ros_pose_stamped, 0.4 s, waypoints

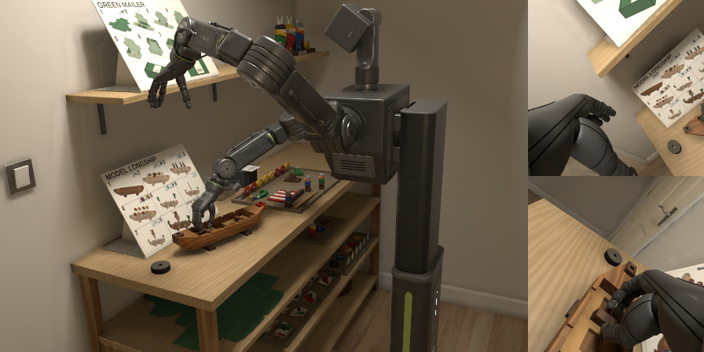R 557 105 908, 0 2 -100, 35 94 2, 19, tips 12 24 104, 19 55 105, 5 55 105, -8 34 53, -18 33 48. L 475 315 1353, 0 0 -100, -100 0 0, 81, tips 13 10 103, 18 -89 104, 3 -90 105, -11 -90 102, -24 -88 86. Base. Camera -376 1375 1574, 46 -83 -30, -88 -47 -4
right_pose: {position: {x: 0.5573, y: 0.1054, z: 0.9083}, orientation: {x: -0.178, y: -0.984, z: -0.012, w: 0.002}}
right_gripper: {position: 0.0187}
right_thumb: {thumb_x: 0.0124, thumb_y: 0.0237, thumb_z: 0.1044}
right_index: {index_x: 0.0193, index_y: 0.0548, index_z: 0.1053}
right_middle: {middle_x: 0.0053, middle_y: 0.0551, middle_z: 0.1051}
right_ring: {ring_x: -0.0080, ring_y: 0.0340, ring_z: 0.0532}
right_little: {little_x: -0.0179, little_y: 0.0327, little_z: 0.0475}
left_pose: {position: {x: 0.4747, y: 0.3152, z: 1.3533}, orientation: {x: 0.707, y: -0.707, z: 0.000, w: 0.001}}
left_gripper: {position: 0.0806}
left_thumb: {thumb_x: 0.0127, thumb_y: 0.0104, thumb_z: 0.1033}
left_index: {index_x: 0.0177, index_y: -0.0890, index_z: 0.1042}
left_middle: {middle_x: 0.0033, middle_y: -0.0895, middle_z: 0.1052}
left_ring: {ring_x: -0.0106, ring_y: -0.0901, ring_z: 0.1021}
left_little: {little_x: -0.0236, little_y: -0.0879, little_z: 0.0857}
base: {forward: 0.0000, left: 0.0000, turn_left: 0.000}

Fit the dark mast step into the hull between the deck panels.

right_pose: {position: {x: 0.5599, y: 0.0225, z: 0.9448}, orientation: {x: -0.328, y: -0.944, z: -0.017, w: 0.021}}
right_gripper: {position: 0.0185}
right_thumb: {thumb_x: 0.0125, thumb_y: 0.0238, thumb_z: 0.1044}
right_index: {index_x: 0.0203, index_y: 0.0548, index_z: 0.1053}
right_middle: {middle_x: 0.0053, middle_y: 0.0546, middle_z: 0.1050}
right_ring: {ring_x: -0.0080, ring_y: 0.0338, ring_z: 0.0555}
right_little: {little_x: -0.0180, little_y: 0.0327, little_z: 0.0501}
left_pose: {position: {x: 0.4746, y: 0.3144, z: 1.3536}, orientation: {x: 0.707, y: -0.707, z: 0.000, w: 0.001}}
base: {forward: 0.0003, left: 0.0005, turn_left: 0.000}
